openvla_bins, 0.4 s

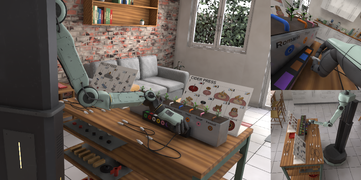R 242 242 1349, 30 90 31, 74 -2 -67, 0, tips 25 43 128, 26 68 130, 8 54 75, -14 52 67. Base. Camera 1468, 5 -96 -28

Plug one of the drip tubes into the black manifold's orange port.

133 126 133 127 142 132 0 128 128 128 128 128 128 128 128 128 128 128 128 128 128 128
